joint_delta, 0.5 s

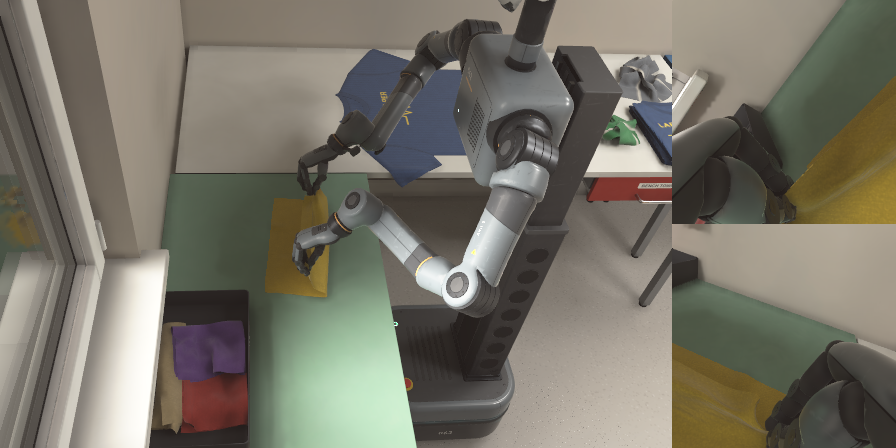R joints 4 58 -53 116 -4 -39 90, 471 -155 857, 9 34 -94, 100 -8 6, 0, tips 17 39 124, 24 48 124, 6 49 125, -13 47 121. L joints 24 48 -67 114 -4 -75 71, 496 138 878, 9 22 -97, -99 8 -7, 0, tips 14 -44 123, 24 -50 125, 6 -52 126, -13 -48 121. Torso joints 756. Base. Camera 614 1204 2133, -11 -69 -72, -99 8 8

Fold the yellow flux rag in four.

R546479480448554500477500t505532485i498481491m500490495r500500500 L530466494413534554494500t508470485i498518492m500513493r500500500 B500500500
